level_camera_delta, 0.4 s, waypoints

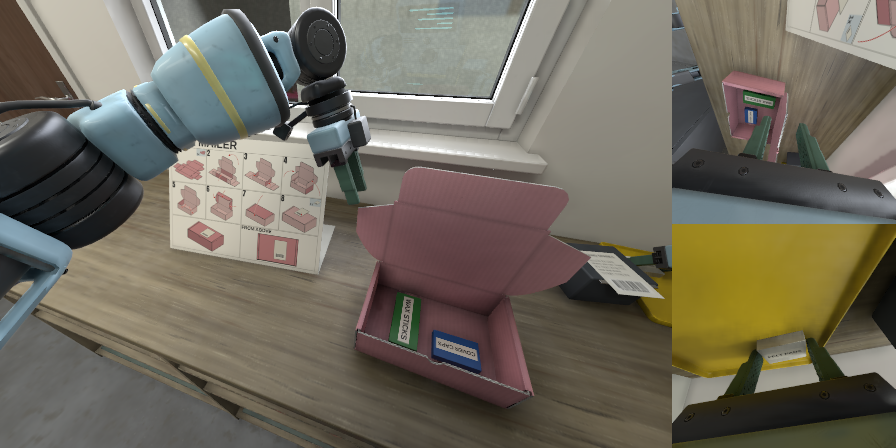R 755 423 362, 12 81 58, -98 0 21, 62. L 36 205 347, 32 94 -12, 35 0 94, 36. Base. Camera 443, 0 63 78, 100 0 0

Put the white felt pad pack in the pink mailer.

R500501500500500500499 L500500500 B500500500
